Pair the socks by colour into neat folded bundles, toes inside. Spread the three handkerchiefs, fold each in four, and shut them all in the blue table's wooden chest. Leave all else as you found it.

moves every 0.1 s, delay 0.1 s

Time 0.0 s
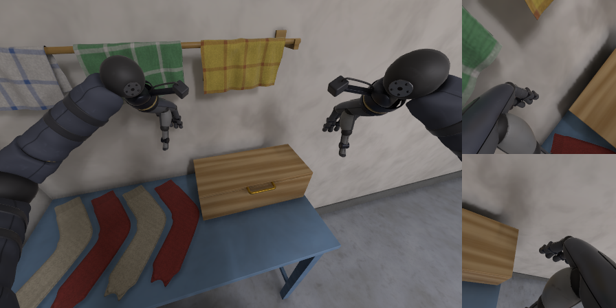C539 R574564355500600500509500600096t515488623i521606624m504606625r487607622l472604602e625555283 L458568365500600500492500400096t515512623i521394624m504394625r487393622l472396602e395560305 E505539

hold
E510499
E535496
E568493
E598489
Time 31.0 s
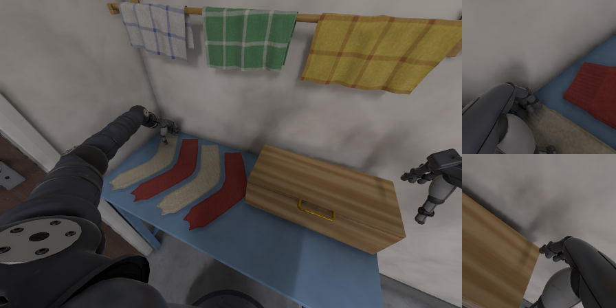C544 R609585309500600500542500591096t515488623i521606624m504606625r487607622l472604602e639561221 L425639425500600501460501409060t515491625i521416626m504416626r488415622l473413610e411578326 E525545

Lt500496500i500504500m500505500r500505500l500504500
hold
Li500504500m500505500r500505500
L500505500t500496500i500505500m500505500r500505500l500503500
Lt500496500i500505500m500505500r500505500l500503500
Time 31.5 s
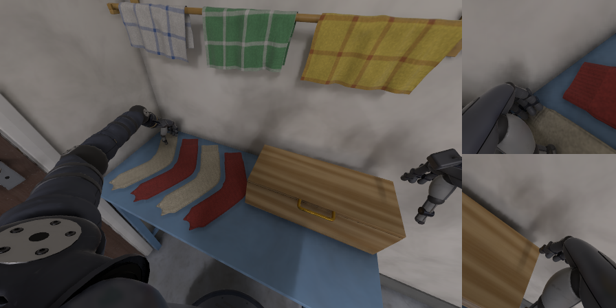C544 R609585309500600500542500591096t515488623i521606624m504606625r487607622l472604602e639561221 L425639426500600501460501409054t515490625i521421626m504421625r488421622l473418610e412578327 E525545

L499506500i500505500m500505500r500505500l500503500
Lt501495500i500506500m500505500r500505500l500503500
Li500506500m500505500r500505500l500503500
L500505500t500495500i500506500m500505500r500505500l500503500
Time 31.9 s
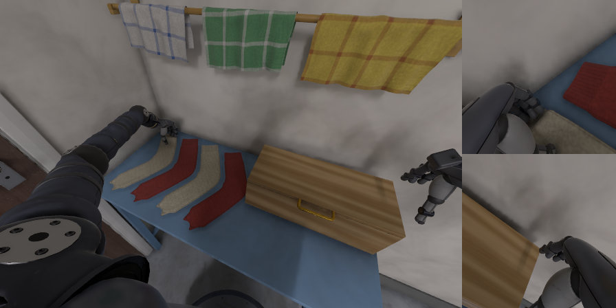C544 R609585309500600500542500591096t515488623i521606624m504606625r487607622l472604602e638561221 L425639426500600501460501409046t515488625i521428626m504427625r488428622l473422610e412578327 E525545

Lt500494500i500506500m500505500r500505500l500503500
Lt500494500i500507500m500505500r500505500l500503500
Lt501494500i500507500m500504501r500505500l500503500
Lt501493500i500507500m500504501r500505500l500503500
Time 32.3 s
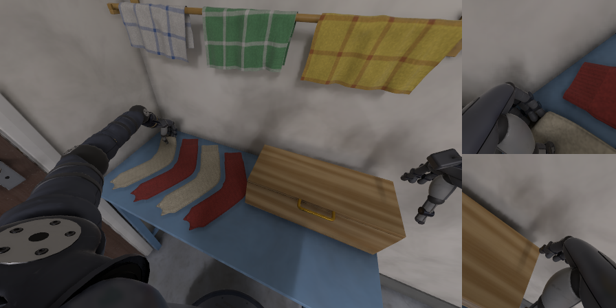C544 R609585309500600500542500591096t515488623i521606624m504606625r487607622l472604602e638561221 L425639426500600501460501409037t514485625i521434626m504432625r488433622l473425610e412578327 E525545

Lt501493500i500507500m500505500r500505500l500504500
Lt500493500i500507500m500506500r500505500l500504500
Lt500493500i500507500m500505500r500505500l500504500
Lt500493500i500508499m500505500r500505500l500505500
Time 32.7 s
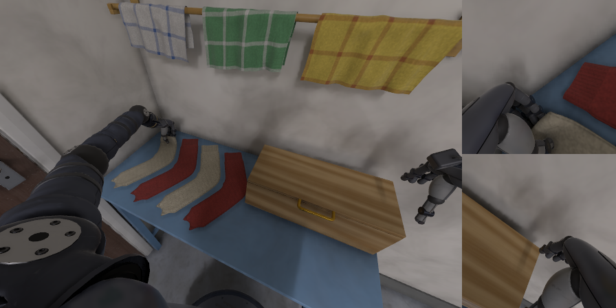C544 R609585309500600500542500591096t515488623i521606624m504606625r487607622l472604602e638561221 L425639426500600501460501409022t514479625i521443626m504440625r488440622l472430610e412578327 E525545

Lt501492500i500508499m500505500r500505500l500505500
Lt501492500i500507499m500505500r500505500l500506500
Lt501491500i500506499m500505500r500505500l500506500
Lt501491499m500505500r500505500l500506500
